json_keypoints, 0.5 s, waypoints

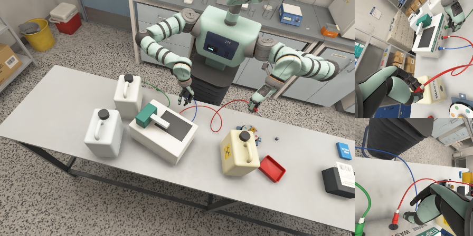R 501 -37 113, 56 -9 -82, -51 75 -43, 10, tips 13 23 105, 13 55 106, 5 37 62. L 493 265 282, -3 25 -97, -87 47 14, 10, tips 13 -27 104, 21 -49 106, 6 -50 105. Base. Camera 1042 106 853, -51 -15 -85, -43 89 11
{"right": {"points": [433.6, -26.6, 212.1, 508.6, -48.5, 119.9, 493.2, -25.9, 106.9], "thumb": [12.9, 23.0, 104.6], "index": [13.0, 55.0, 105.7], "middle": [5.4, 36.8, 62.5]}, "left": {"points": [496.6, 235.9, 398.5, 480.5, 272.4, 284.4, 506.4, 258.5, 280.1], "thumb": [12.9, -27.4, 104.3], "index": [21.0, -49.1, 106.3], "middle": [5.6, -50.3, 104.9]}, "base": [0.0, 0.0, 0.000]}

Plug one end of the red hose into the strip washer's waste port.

{"right": {"points": [475.7, -31.4, 203.4, 522.3, -54.6, 94.3, 518.2, -24.7, 90.4], "thumb": [12.9, 22.9, 104.6], "index": [13.2, 55.6, 105.7], "middle": [5.3, 36.8, 62.8]}, "left": {"points": [496.7, 235.8, 398.6, 484.7, 270.0, 283.8, 502.2, 260.7, 280.9], "thumb": [15.3, -41.2, 100.1], "index": [18.7, -39.2, 102.5], "middle": [5.2, -45.3, 102.8]}, "base": [-0.1, -0.1, 0.000]}
